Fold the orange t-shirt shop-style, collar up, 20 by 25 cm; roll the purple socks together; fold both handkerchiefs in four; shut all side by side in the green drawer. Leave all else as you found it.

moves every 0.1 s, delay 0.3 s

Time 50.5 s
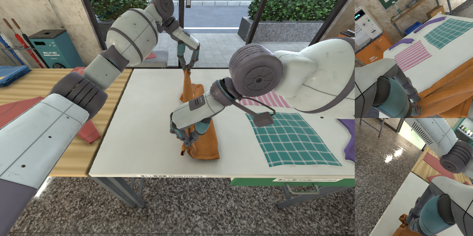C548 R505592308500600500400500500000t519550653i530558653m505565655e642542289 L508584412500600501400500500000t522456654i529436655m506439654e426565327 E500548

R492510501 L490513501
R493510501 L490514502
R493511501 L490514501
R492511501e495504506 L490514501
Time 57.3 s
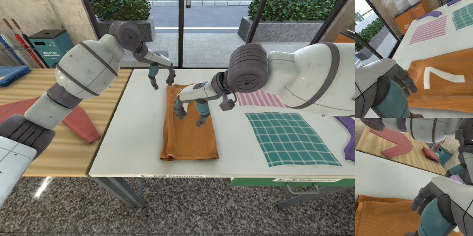C548 R511596336499600500418499557050t521523653i530593654m506593654e642544288 L478596391500600500418500443050t521477653i530407655m506407654e385585305 E500548

R526500524500516500500 L497500479500484500500
R527501524500516500500 L498500479499484500500
R526500524501516500500 L498500479499484500500
R526500525501516499500e504497495 L497500480500484500500
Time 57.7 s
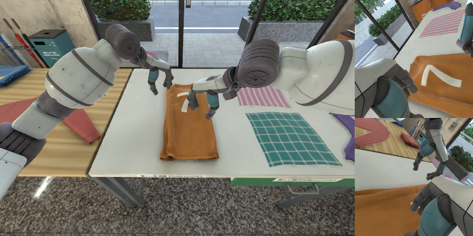C548 R522596346499600500434500575050t521523653i530593654m506593654e646543283 L478595382500600501434501425050t521477653i530407655m506407654e379587299 E500548

R526500524500516499500e502496497 L497501479500485500500e494502493
R524500522500515499500e502498497 L498500481499486500500e497501496
R521500519500513500500e501500498 L499500483499487501500e498502498
R517500516501510500500e500501499 L499501486500490501500
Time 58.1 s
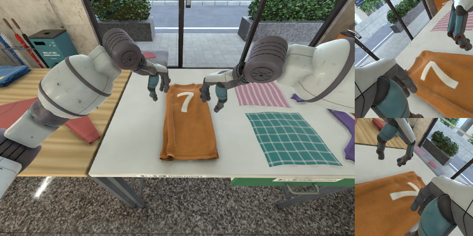C548 R533596357499600500453500588050t521523653i530593654m506593654e648543280 L476596373501600501454501411050t521477653i530407655m506407654e376590295 E500548

R513500512501508500500 L499500490500492501500
R506500506 L499500495
R502500502500501499500
hold
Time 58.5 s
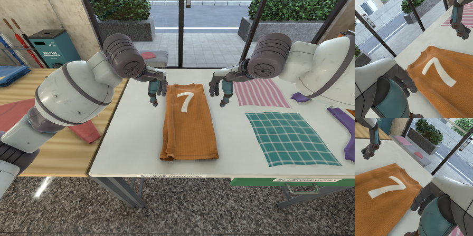C548 R542596365499600500470500595050t521523653i530593654m506593654e649543279 L476596366500600501470501405050t521477653i530407655m506407654e375591294 E500548

hold
hold
Le493488502
Le486476504
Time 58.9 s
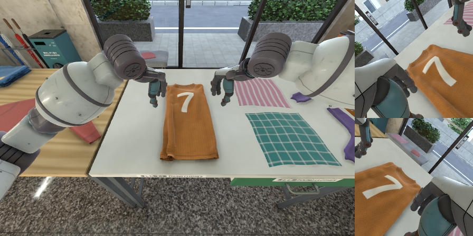C548 R543596366500600500472500596050t521523653i530593654m506593654e649543279 L476596366500600501472500404050t521477653i530407655m506407654e375591294 E500548

Le484470504
Le485470503
R500500500 Le486469502
Le487470502
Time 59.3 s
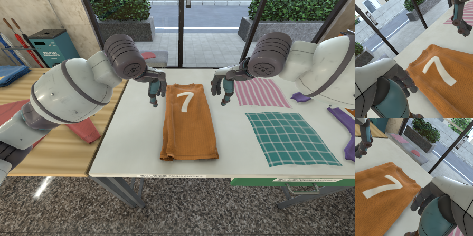C548 R543596365500600500472500596050t521523653i530593654m506593654e649543279 L476596365499600500472500404050t521477653i530407655m506407654e372585294 E500548

Le489470502
Le490471502
Le492471502
L500500499e492471501
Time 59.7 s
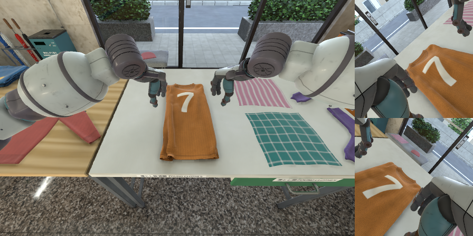C548 R543596366500600500472500596050t521523653i530593654m506593654e649543279 L476596365499600501472500404050t521477653i530407655m506407654e367573296 E500548

Le493470501
Le494471501
Le495472501
Le496472501
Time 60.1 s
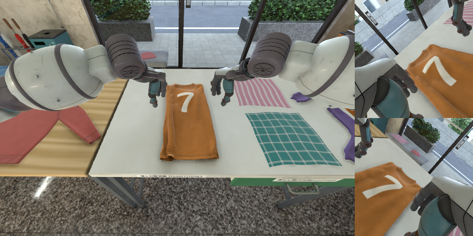C548 R543596366500600500472500596050t521523653i530593654m506593654e649543279 L476596365500600501472500404050t521477653i530407655m506407654e363560297 E500548

Le497472501
Le499477501
L499500500
hold
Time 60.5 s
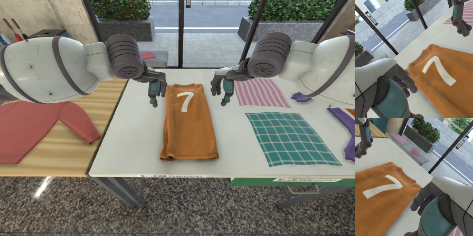C548 R543596365500600500472500596050t521523653i530593654m506593654e649543279 L476596365500600501472500404050t521477653i530407655m506407654e361548297 E500548

hold
hold
R495503498i500501500m500501500 L506502499t500501500i500499500m500499500
R488506496t500498500i500503500m500503500 L511506497t500502500i500498500m500498500
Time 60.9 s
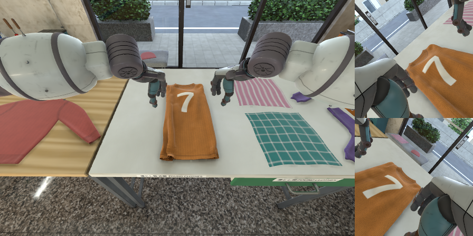C548 R543596366500600500472500596050t521523653i530593654m506593654e649543279 L476596365500600500472500404050t521477653i530407655m506407654e360542297 E500548

R482510495500499500500 L517510495500501500500m500498500
R478512494500498500500t500498500e490502513 L520513494501502500500t500502500
R476514493500498500500 L521514493i500499500
R477515493500498500500 L520515493501501499500
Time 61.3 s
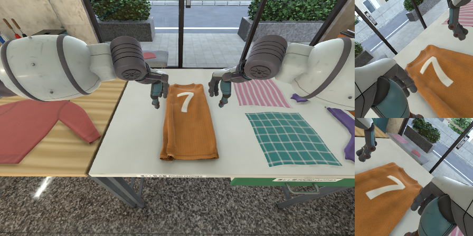C548 R540598365500600500472500596052t521522653i530594654m506595654e648544280 L479597364500600500472500404052t521478653i530406655m506405654e362543299 E500548

R484521495 L515519495500501499500e510510507
R491523498 L509523497500501500500e506509504
R496521499 L504519499
R498515500 L501514499
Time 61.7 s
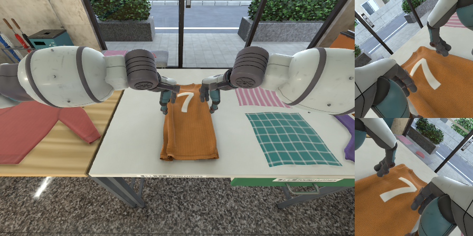C548 R530604362500600500469500595055t521521653i530596654m506596654e644546286 L488604362501600501470502405055t521480653i530404655m506405654e367547303 E500548

R499507500 L500507500
hold
hold
hold
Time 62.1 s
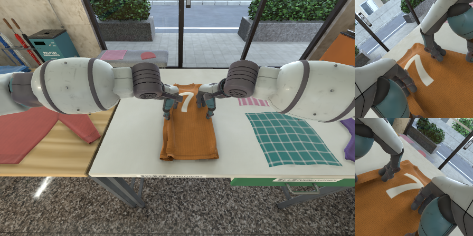C548 R528612361500600500469500595055t521521653i530596654m506596654e642550287 L489611361500600501469501405055t521480653i530404655m506405654e369551304 E500548

R501503500 L500503500
R500506500 L500506500
R500506500 L500507500
R500505500 L500505500
L500503500
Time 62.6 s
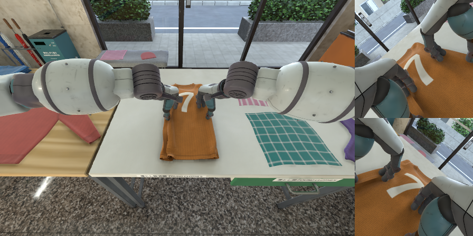C548 R528612361500600500469500595055t521521653i530596654m506596654e642551287 L489612361500600501469502405055t521480653i530404655m506405654e369551304 E500548

hold
Lm500499500
Rt500499500
hold
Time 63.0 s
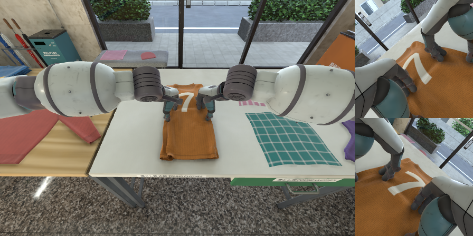C548 R529614361500600500469500595055t521521653i530596654m506596654e642552287 L489613361501600502469502405055t521480653i530404655m506405654e369552304 E500548

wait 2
R500502501 L500503500m500499501
R500504501i499500501 L500504500
Li499500500
Li499500499
Lm501499500
Rt501499500 Lt501501501
Rt500501500i500496499m500499500 Lt501499500i500501500m500502500
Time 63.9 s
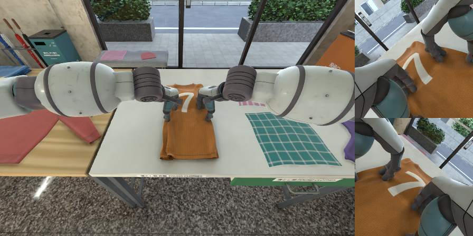C548 R528615362500600501469499595055t521520653i529595655m506596654e642552288 L489613362501600502469502405055t521480653i530404655m506404655e369553304 E500548

R500503502t500505500i501493499m500495500 L500504502t500495500i501504501m500505500
R500503503 L500504503
R500503503t500505500m500496500 L500504504i500504500m500505500
R500503503t500504500i500496500m500496500 L500504504t500496500i500505500m500505500
R500503504t500504500i500496500m500496500 L500504503t500496500i500505500m500505500
R500503504t500504500i500496500m500496500 L500504504t500496500i500504500m500505500
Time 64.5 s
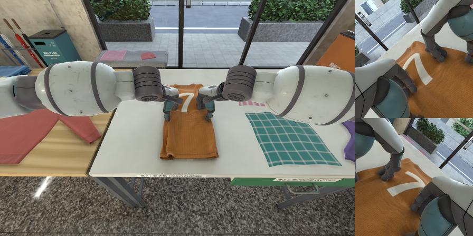C548 R528615362500600501469499595048t521523653i530590654m506592654e642553288 L489613362500600501469501405050t521478653i530407655m506408654e369553304 E500548

R501503504t500505500i500496500m500496500 L499504504t500495500i500505500m500505500
R501503504t500505500i500496501m500496501 L499504504t500495500i500505500m500505500
R501503504t500505500m500496501 L499504504t500495500i500505500m500505500
R501503504t500505500i500495500m500496500 L499504504t500495500i500505500m500505500
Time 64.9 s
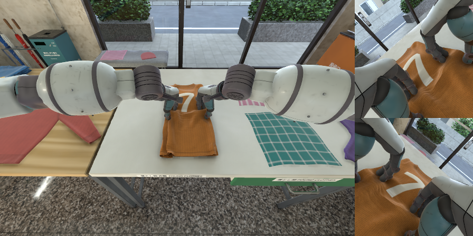C548 R528615363500600500469499595040t521527653i530586654m506587654e641553288 L489613363501600501469502405042t521475653i530412655m506414654e370553305 E500548

R501503504t500505500i500494500m500495500 L499504504t500495500i500505500m500505500
R501503504t500505500i500494500m500495500 L499504504t500494500i500505500m500505500
R501503504t500505500i500494500m500495500 L499504504t500494500i500505500m500505500e501498501
R501503504t500505500i499494500m500495500 L499504504t500494500i500505500m500505500
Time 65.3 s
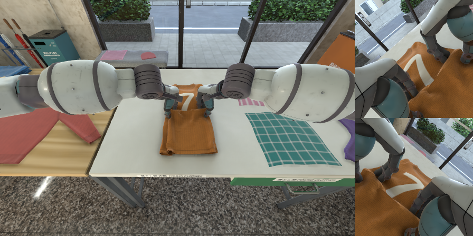C548 R528615365500600500469499595030t521532653i530581655m506582655e641553289 L489613365501600501469502405032t521471653i530418655m506420654e370553305 E500548

R501503504t500506500i499494500m500495500e499497502 L499504504t500494500i500505500m500505500
R501503504t500506500i500494500m500495500 L499504504t500493500i500505500m500505500
R501503504t500506500i500493500m500495500 L499504504t500493500i500505500m500505500
R501503504t500506499i500493499m500495500 L499504504t500493499i500505500m500505500
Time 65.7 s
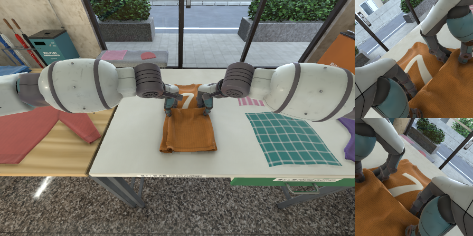C548 R528615366500600500469499595018t522537654i530574655m506576654e640553289 L489613366501600501469502405021t521466654i530424655m506426654e370552305 E500548

R501504503t500507499i500492499m500495500 L499505504t500492499i500506500m500505500
R501504503t499505499i500492499m500495500 Lt500492499i500506500m500505500
Rt499503499i500498499m500494500 Lt500498499i500507499m500506499
Rm500494499 L499505501t500498499i500508499m500506499
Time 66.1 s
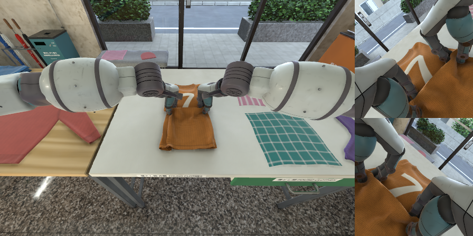C548 R528614367500600500469499595007t522541654i530568656m506570655e640552290 L489613367501600501469502405010t521460654i530429655m506431655e371552306 E500548

Rm500494499 Lt501489497i499507497m500503498
Rt501518495i499490496m500496497 Lt502476493i499513494m500506496
Rt503530490i499482493m500493496 Lt504464487i498519490m500509494
Rt504540484i498476489m501490494 Lt504463485i498522490m501511494
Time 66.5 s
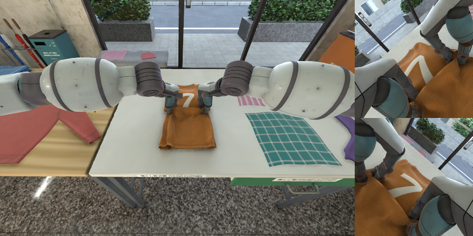C548 R528615368500600500469499595005t521539654i530563655m506565655e640552290 L489613368501600502469502405005t521460654i531434656m506435655e371552306 E500548

R501503500i497478489
Ri495479490
hold
Lt503464485
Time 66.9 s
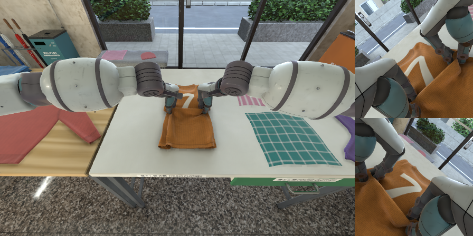C548 R528615368500600500469500595002t522540654i533560654m506564654e640552290 L489613368501600502469502405002t520457654i527434655m505435654e371552306 E500548

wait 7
R501498502 L500499501
R502492503 L500494502499500500500
R502486504 L500487504m500512494
R501482504 L499482505499500500500
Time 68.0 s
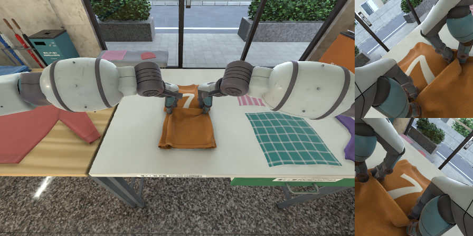C548 R528615368500600500469500595002t520541654i530562655m507564654e640552290 L489613368501600502469502405001t522457654i534435655m507435655e371552306 E500548

R500480507 L499481507e502486503
R500481510 L499481511
R501482513e497489505 L499482514
R501483514e497489505 L500483514
